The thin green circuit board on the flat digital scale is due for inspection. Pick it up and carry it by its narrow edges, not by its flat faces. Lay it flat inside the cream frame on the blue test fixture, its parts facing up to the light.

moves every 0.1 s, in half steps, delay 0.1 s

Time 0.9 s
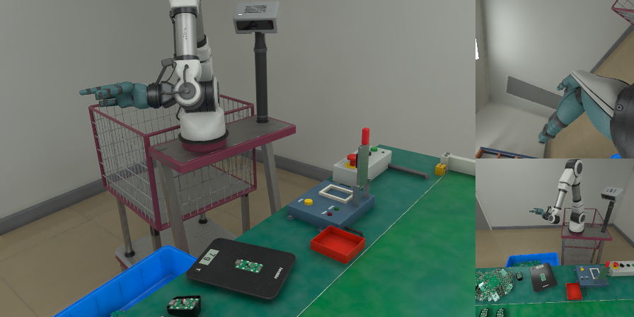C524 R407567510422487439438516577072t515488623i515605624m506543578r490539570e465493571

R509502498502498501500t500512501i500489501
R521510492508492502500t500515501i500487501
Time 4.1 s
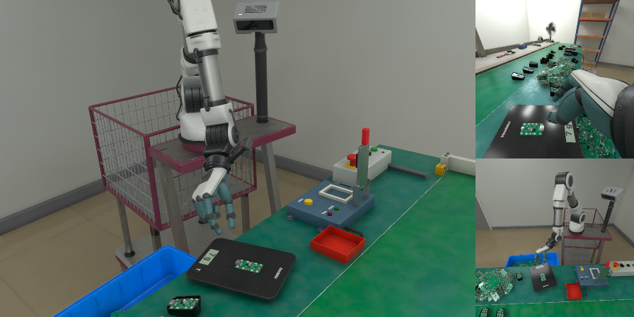C524 R488639460533586462441487421016t515525625i515568626m506543575r490540566e470511537

R528542483520470502500
R523536486518476501500
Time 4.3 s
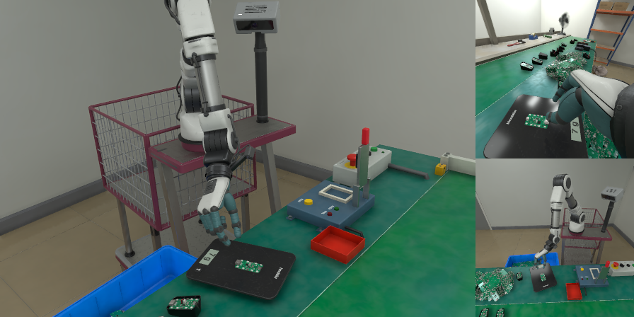C524 R491644458536589472450493414016t515525625i515568626m506543575r490540566e469514534

R517526490512482501500
R509514496508488500500
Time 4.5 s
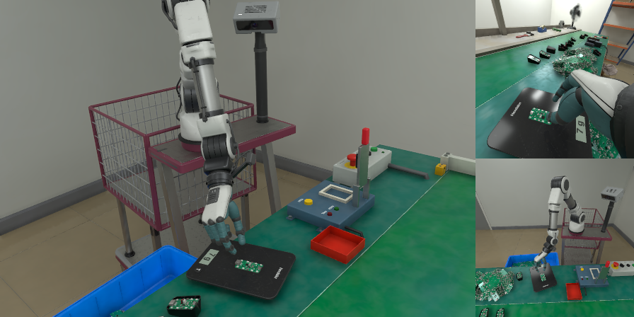C524 R492647457537590478455497411016t515525625i515568626m506543575r490540566e468515532

R504508499
R502502501502498499500
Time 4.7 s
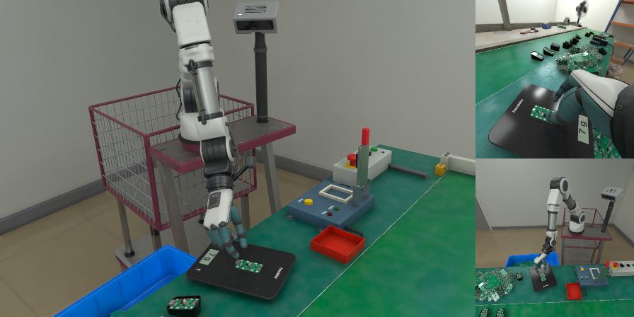C524 R493649457538591482458500409016t515525625i515568626m506543575r490540566e467517530

R501498502500498500500
hold
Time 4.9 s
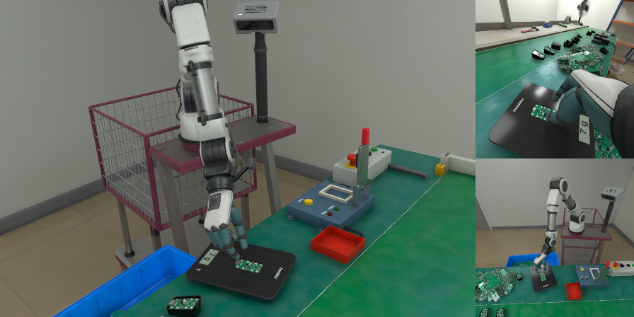C524 R493649457538591483459500409016t515525625i515568626m506543575r490540566e467517530

R501496502
hold
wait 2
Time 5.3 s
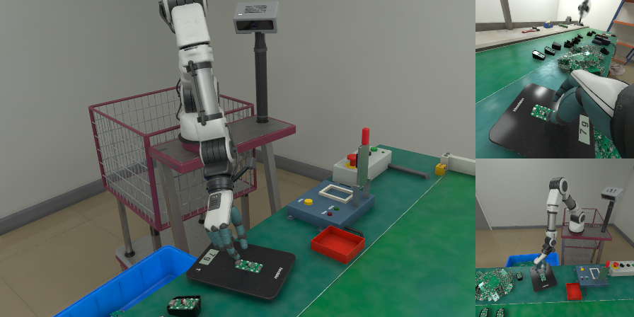C524 R493649457538591483459500409016t515525625i515568626m506543575r490540566e467517530

hold
R501494504
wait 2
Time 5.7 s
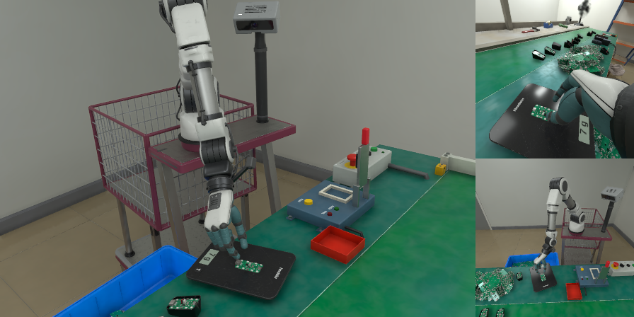C524 R494649457538591483459500409016t515525625i515568626m506543575r490540566e467517530

hold
R501496502
R506500502
R508502500
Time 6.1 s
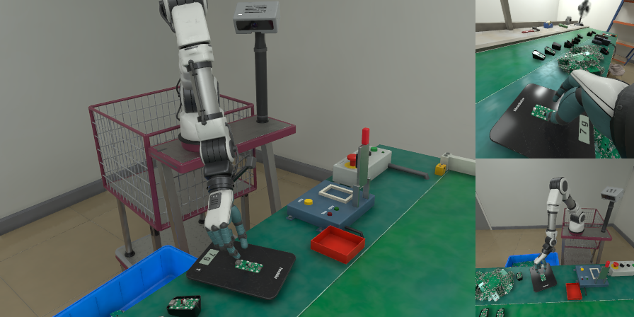C524 R494649457538591483459500409016t515525625i515568626m506543575r490540566e467517530

R510504501
R508504500500502500500
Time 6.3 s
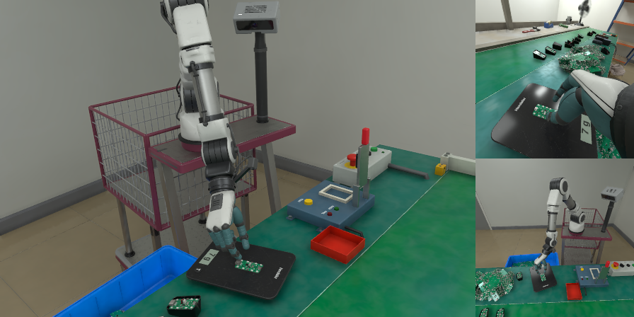C524 R495649457538591483459500409016t515525625i515568626m506543575r490540566e468518529

R508504500
R508504500
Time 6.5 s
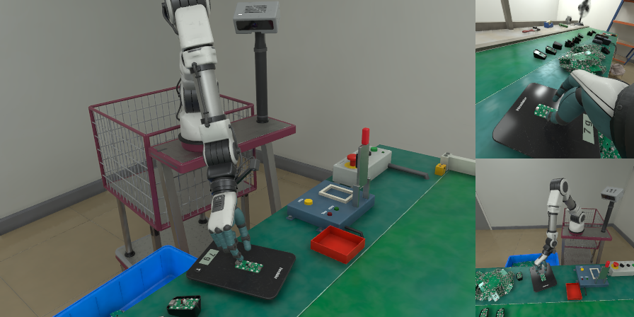C524 R496650456538591483458500409016t515525625i515568626m506543575r490540566e469518529

R510506501
R508506502
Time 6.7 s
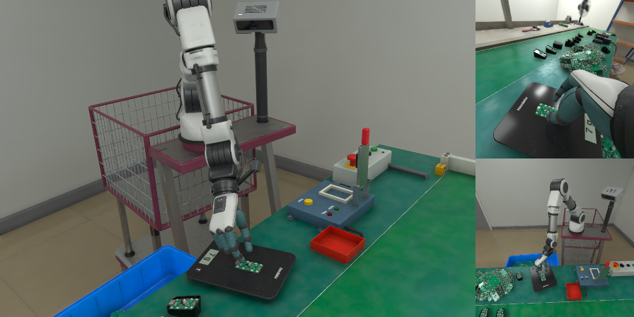C524 R497651456538591483458500409016t515525625i515568626m506543575r490540566e470519528

R508506502
R504506501
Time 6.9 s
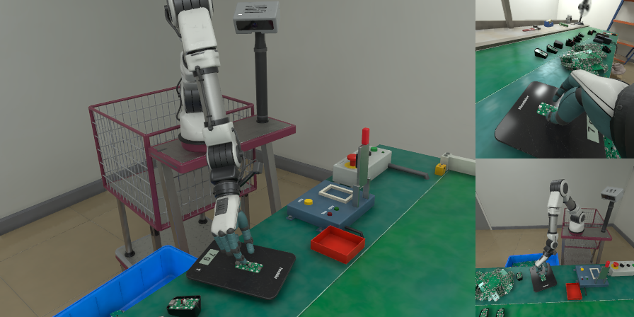C524 R497652456538591483458500409016t515525625i515568626m506543575r490540566e470520528

R504508501
R499506502
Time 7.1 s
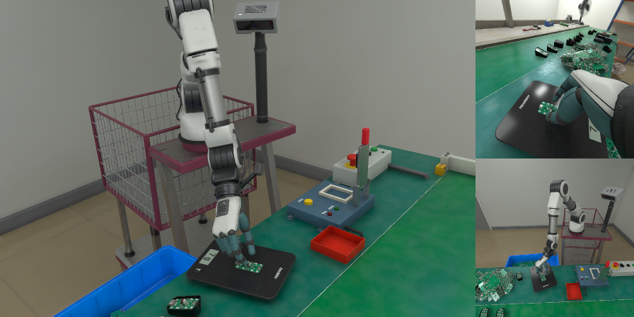C524 R498653456538591483458500409016t515525625i515568626m506543575r490540566e471521527

R501504502
R499502502
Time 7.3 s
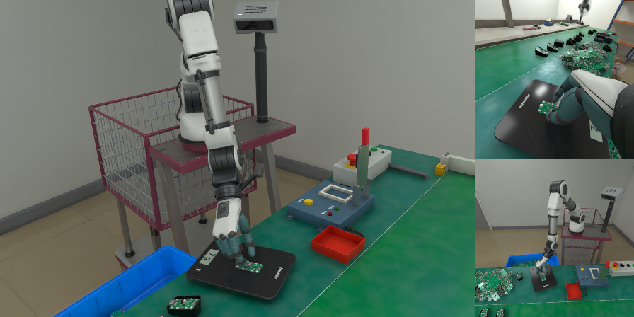C524 R498654456538591483458500409016t515525625i515568626m506543575r490540566e471521526

hold
R499500502
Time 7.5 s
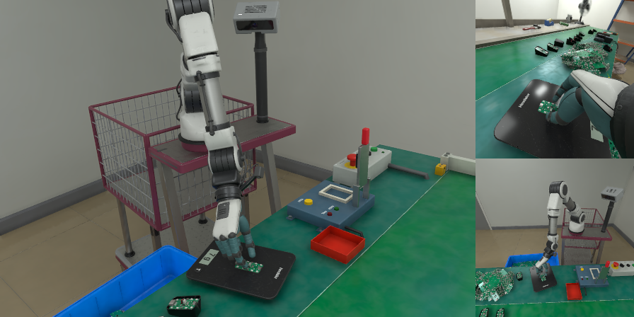C524 R498655456538591483458500409016t515525625i515568626m506543575r490540566e471522526

R501500502
R501502502502500501500
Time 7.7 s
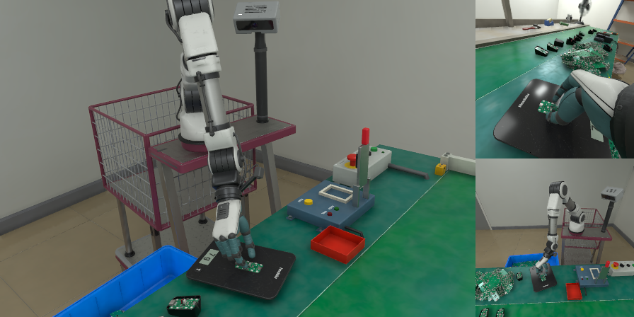C524 R498655456538591483458500409016t515525625i515568626m506543575r490540566e471522525

R499502502
R499502502
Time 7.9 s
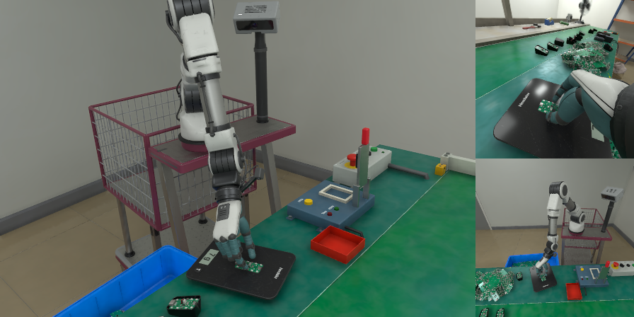C524 R498656456537591484458501409016t515525625i515568626m506543575r490540566e471522525

hold
R501500504e492506493
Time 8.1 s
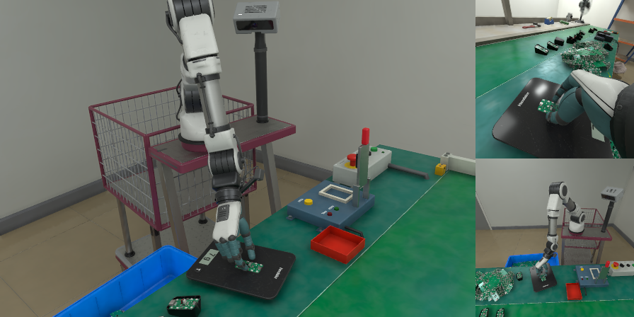C524 R498656456537591483458501409016t515525625i515568626m506543575r490540566e471523525

R501502504e492506493
R499502502
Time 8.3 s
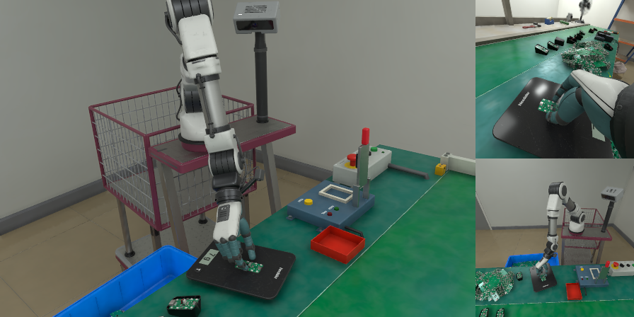C524 R498656456537591483458501409016t516525625i515568626m506543575r490540566e470523524

R501496502
hold
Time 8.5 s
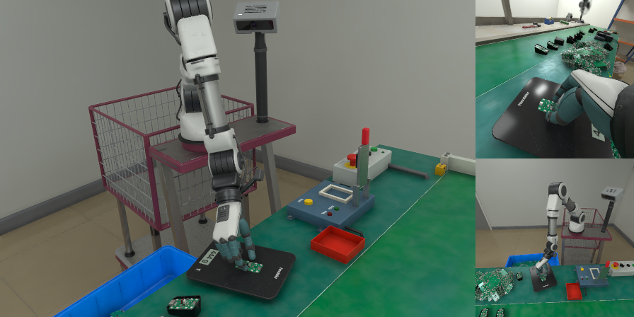C524 R498656456537591484458501409016t516525625i515568626m506543575r490540566e470523525

hold
hold
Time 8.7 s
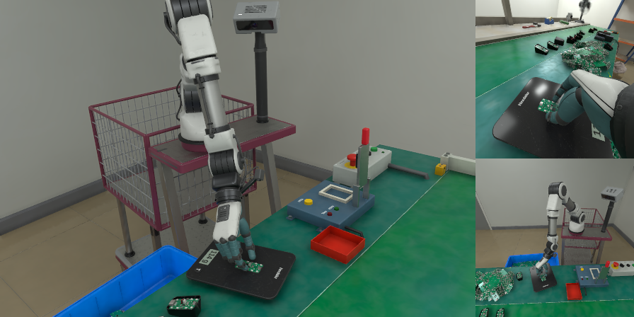C524 R498656456537591484458501409016t515525625i515568626m506543575r490540566e470523525

hold
hold
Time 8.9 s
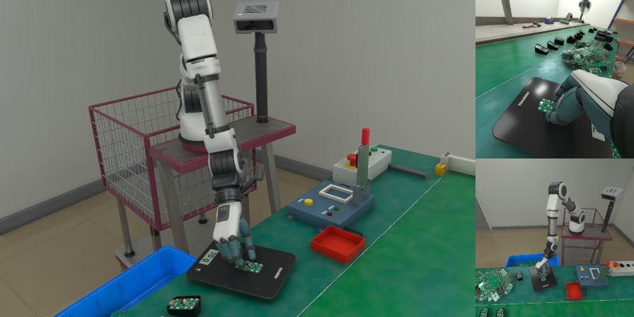C524 R498656456537591484458501409016t515525625i515568626m506543575r490540566e470523525

Rt499506500i500495500
hold
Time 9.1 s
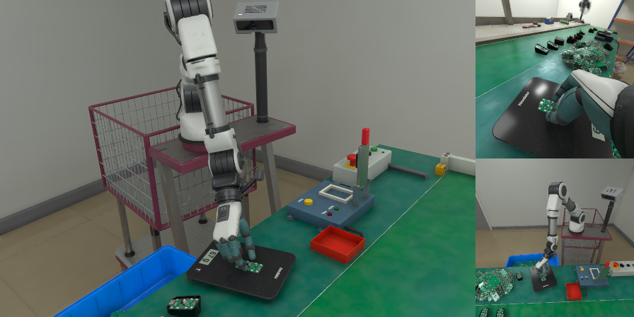C524 R498656456537591484458501409014t515526625i515567626m506543575r490540566e470523525

Rt499506500i500494500
R499498502t500506500i500494500
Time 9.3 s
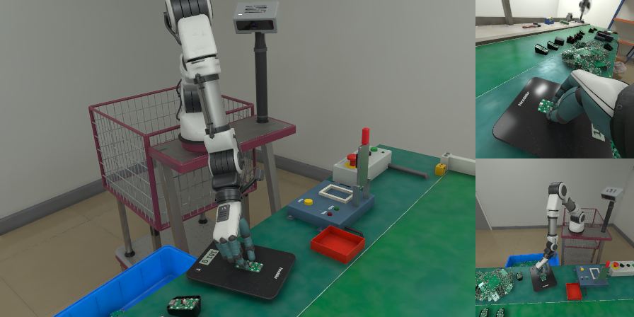C524 R498656456537591484458501409008t515530625i515563626m506543575r490540566e470523525

Rt500506500i501494500
Rt500506500i501493500
